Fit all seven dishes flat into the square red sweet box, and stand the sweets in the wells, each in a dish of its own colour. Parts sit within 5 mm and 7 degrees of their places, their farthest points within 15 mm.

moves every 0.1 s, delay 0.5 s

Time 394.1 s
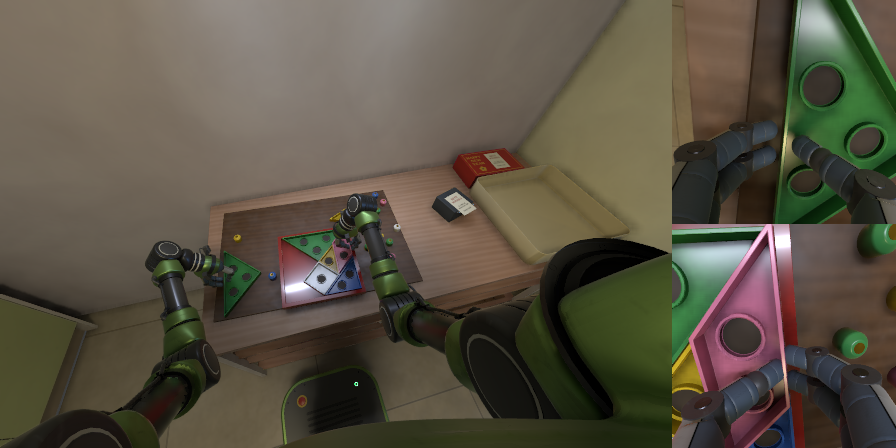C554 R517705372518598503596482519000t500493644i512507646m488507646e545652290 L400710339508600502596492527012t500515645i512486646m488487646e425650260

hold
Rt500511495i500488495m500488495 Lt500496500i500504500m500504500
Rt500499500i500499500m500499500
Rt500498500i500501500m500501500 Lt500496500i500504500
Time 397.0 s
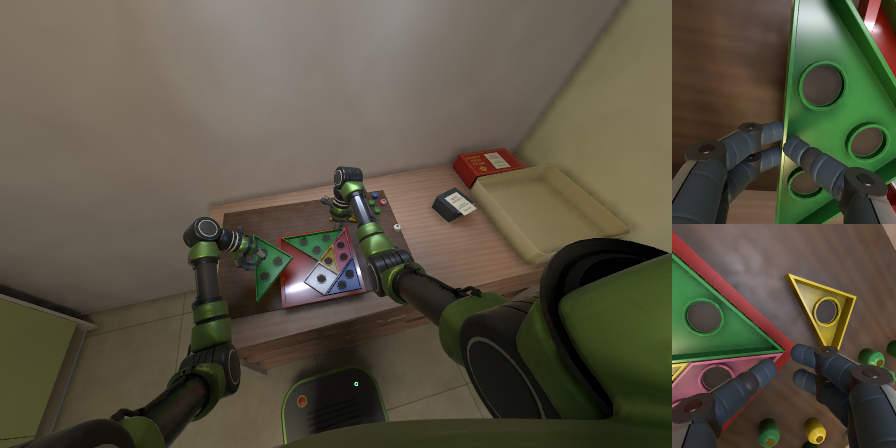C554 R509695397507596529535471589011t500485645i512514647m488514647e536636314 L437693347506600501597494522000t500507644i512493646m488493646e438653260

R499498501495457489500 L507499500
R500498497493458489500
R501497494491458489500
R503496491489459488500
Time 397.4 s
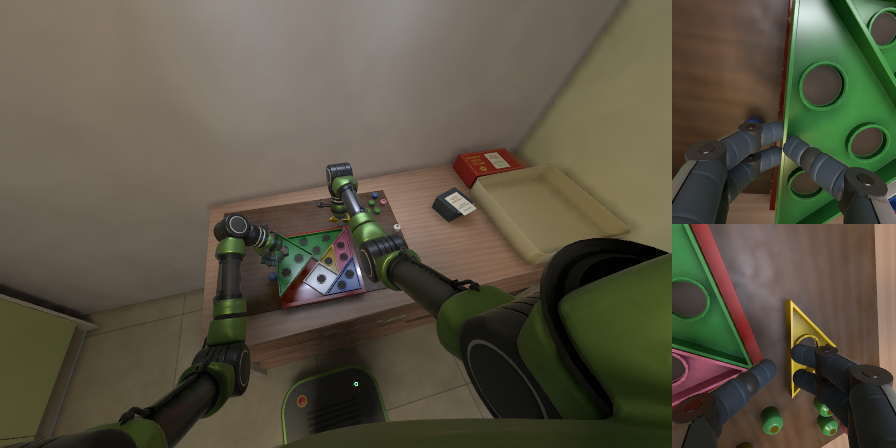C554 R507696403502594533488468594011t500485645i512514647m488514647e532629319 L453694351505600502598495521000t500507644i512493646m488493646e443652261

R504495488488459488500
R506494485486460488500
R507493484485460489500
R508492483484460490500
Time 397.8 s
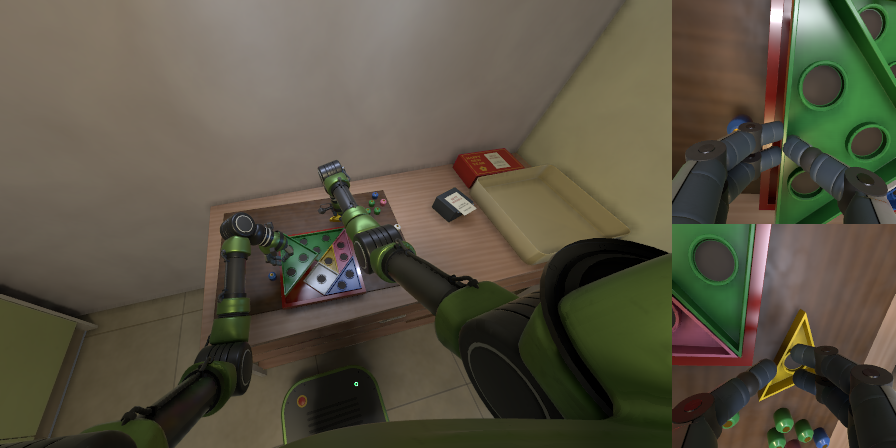C554 R507696403499596527444477580011t500485645i512514647m488514647e528625322 L455694351506600501598494520000t500507644i512493646m488493646e443652261

R506493487486459492500
R503495495490458495500
R501497503493457497500
R499498508496457499500
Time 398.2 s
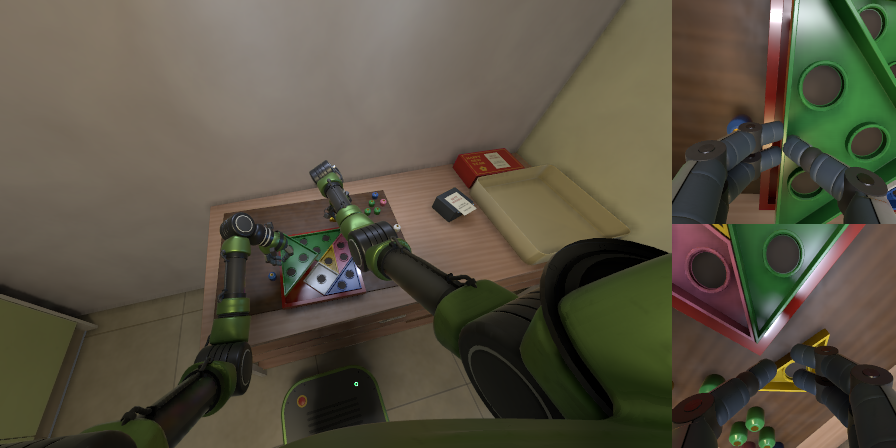C554 R508695400502599515416493554011t500485645i512514647m488514647e526624322 L454694351506600501598494520000t500507644i512493646m488493646e443652261

R498499510497456500500
R497499511498456501500
R497499512498456501500
R497498512498456501500
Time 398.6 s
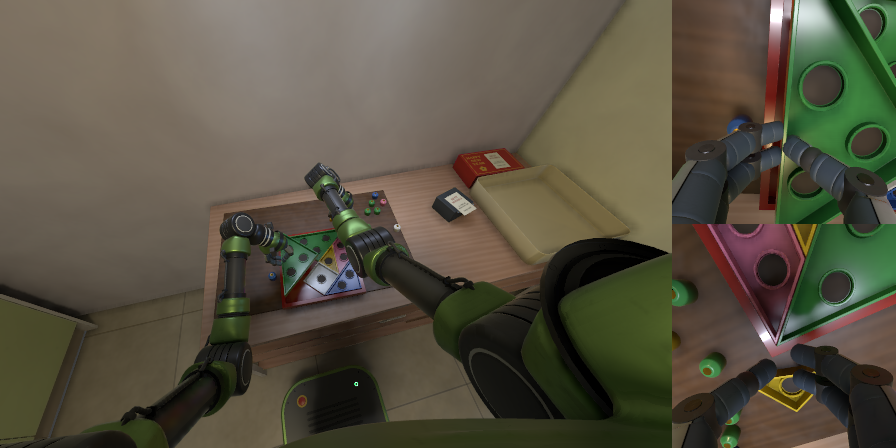C554 R510693397506600502401505512011t500485645i512514647m488514647e524626319 L454694351506600501598494520000t500507644i512493646m488493646e443652261

R497499512499456501500
R497499512499455501500
R497500512499455502500
R497500512499456502500
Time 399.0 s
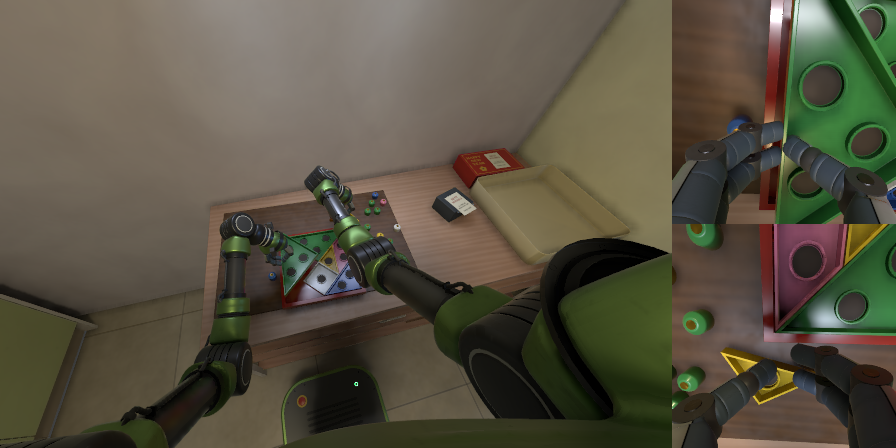C554 R509693400505600501406505465011t500485645i512514647m488514647e526631315 L454694351506600501598494520000t500507644i512493646m488493646e443652261

R497504512500456502500 Lt500477487m500521489
R498511512500457502500
R499518510500463501500
R499524506500474501500
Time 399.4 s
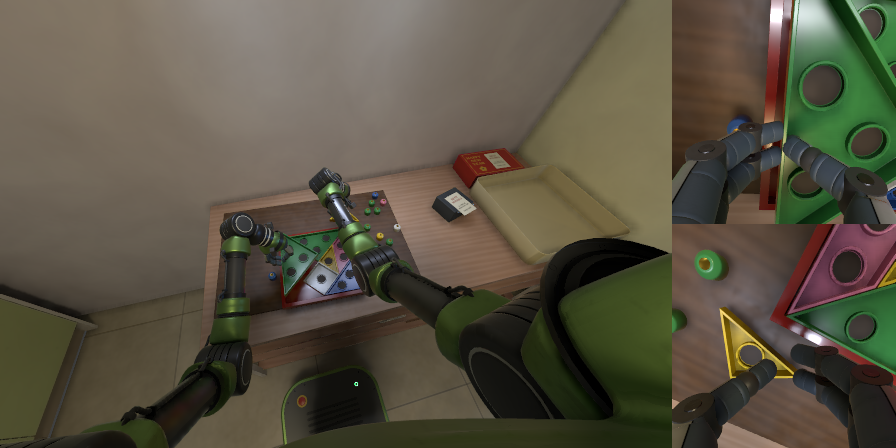C554 R507693405503600500438502421011t500485645i512514647m488514647e529636311 L454694351506600501598494520000t500507644i512493646m488493646e443652261

R499522503501485501500
hold
R500507499
hold
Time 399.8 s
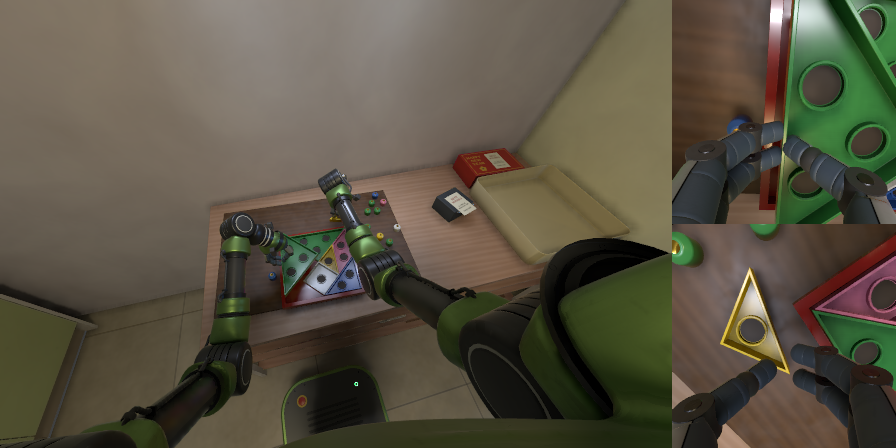C554 R506695409501600500475500403011t500485645i512514647m488514647e532637310 L454694351506600501598494520000t500507644i512493646m488493646e443652262

hold
hold
R501504499 L500505499500500501500
R501510500499500500500 L499511499500501503500
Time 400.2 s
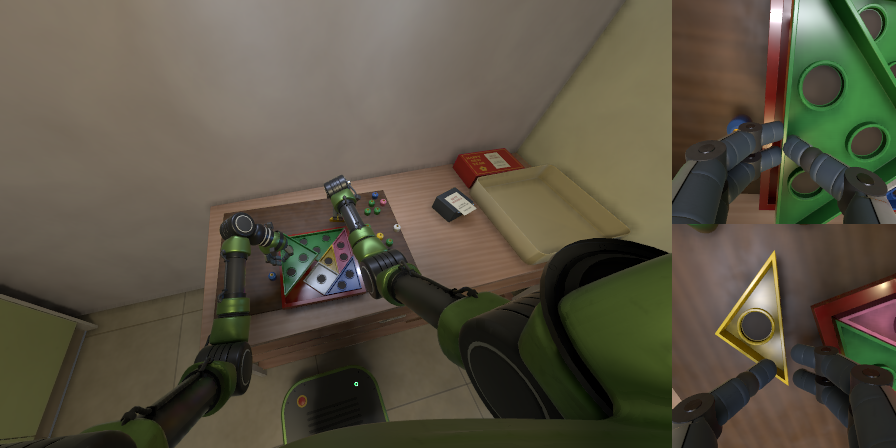C554 R506702410500600500493500400011t500485645i512514647m488514647e534637311 L454694351506600501598494520000t500507644i512493646m488493646e443652261

R501515500 L499516499500501504500
R500517500 L498517499500502505500
R500516499 L499516499
R500513498 L499513499
L500512499500500501500
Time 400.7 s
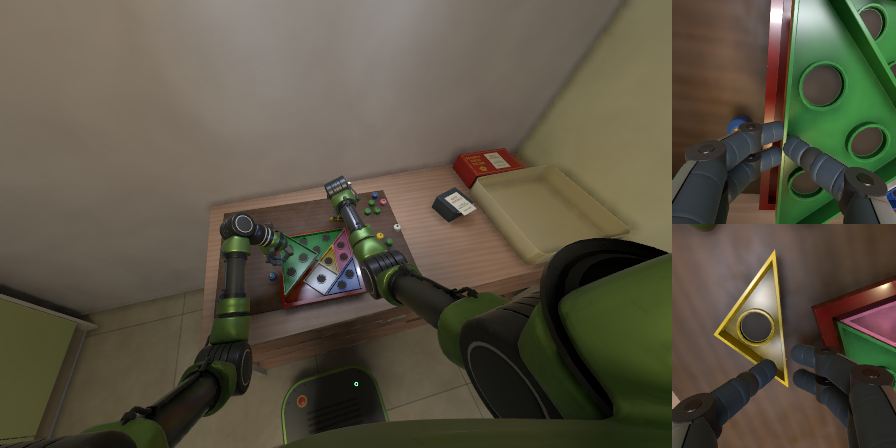C554 R506702410500600501493501400011t500485645i512514647m488514647e534638311 L454694351506600501598494520000t500507644i512493646m488493646e443652261

L500511499
L500511499
L500511499
L500510499
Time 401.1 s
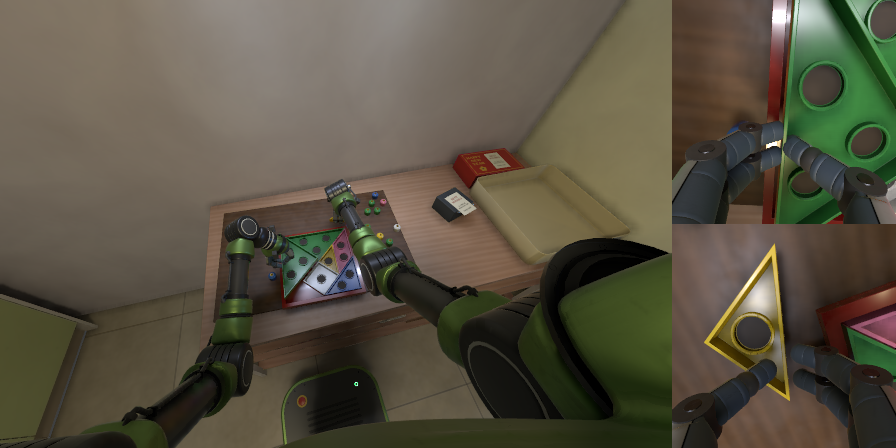C554 R506708410500600499493499400011t500485645i512514647m488514647e533636312 L454700351501600501598499518000t500507644i512493646m488493646e444652261

L500508499
hold
L500502499
hold
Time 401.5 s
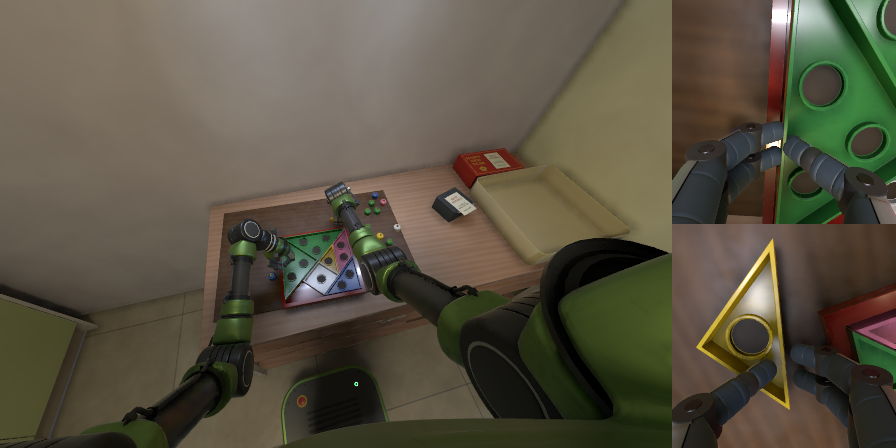C554 R506710410500600500493500400011t500485645i512514647m488514647e533636312 L454703351500600500598500518000t500507644i512493646m488493646e444652261

Lt500478487i500521489
hold
hold
Rt500504500i500495500m500495500 Lt500488494i500511495m500511495
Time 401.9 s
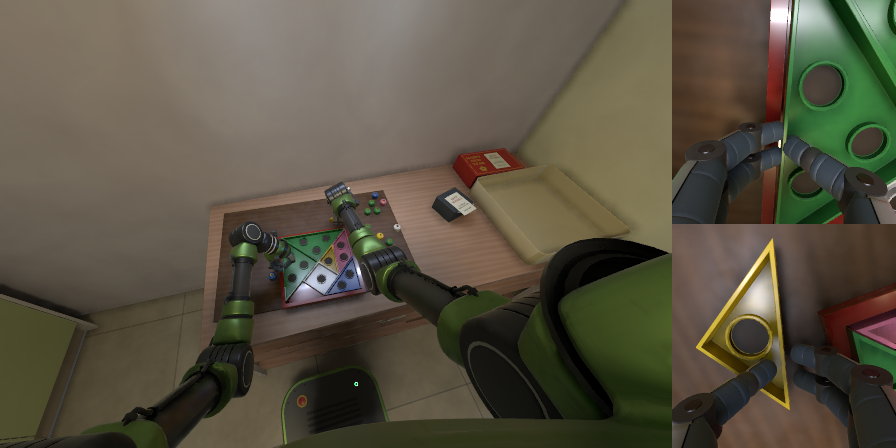C554 R506710410500600500493500400011t500485645i512514647m488514647e533636312 L454707351500600500598500518000t500507644i512493646m488493646e444652261

Lt500499500i500500501m500501500
Rt500505500i500495500m500495500 Lt500501500i500498500m500498500
Rt500505500i500495500m500495500 Lt500502500i500497500m500497500
Rt500505500i500495500m500495500 Lt500503500i500496500m500496500
Rt500501500i500499500m500499500 Lt500502499
Rt500510495i500492496m500492496 L500500499i500497500m500496500
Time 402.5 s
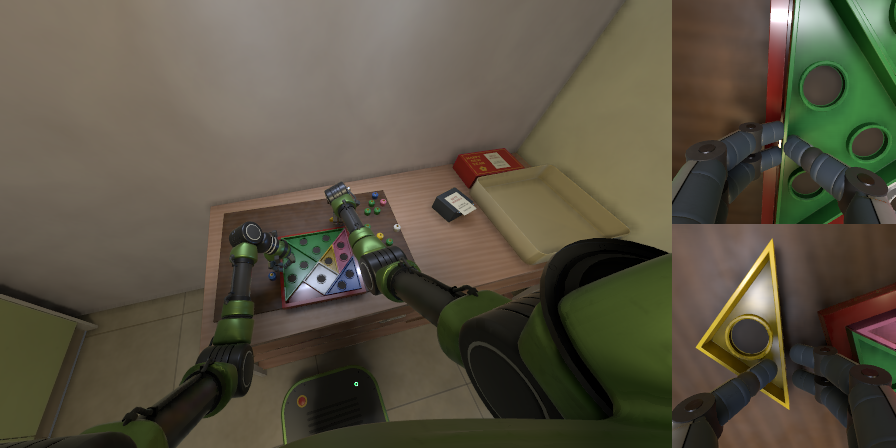C554 R506710410500600500493500400008t500487645i512512647m488512647e533636313 L454707351500600500598500518000t500508644i512493646m488493646e444652261

Rt500520488i500484491m500484491 Li500497500
Rt500526483i500479488m500479488 Li500497500
hold
R500493499t500524485i500479489m500479489 L500495499m500498501
